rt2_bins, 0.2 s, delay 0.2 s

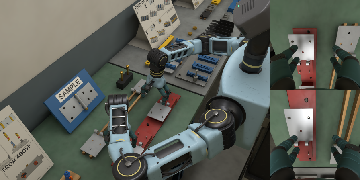R 416 -83 78, 0 0 -100, 100 0 0, 90, tips 19 -53 131, 19 53 131, -19 53 131, -19 -53 131. L 414 230 77, 0 0 -100, 100 -1 0, 89, tips 19 53 131, 19 -52 131, -19 -52 131, -19 52 131. Base. Camera 17 811 980, 37 -65 -66, -87 -49 0

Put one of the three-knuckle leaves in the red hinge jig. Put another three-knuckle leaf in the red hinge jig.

0 156 106 128 129 128 126 39 128 126 128 128 129 128 128 129 128 128 127 128 157 131 126 128 128 128 41 128 130 128 128 128 128 128 128 128 128 129 128 128 128 128
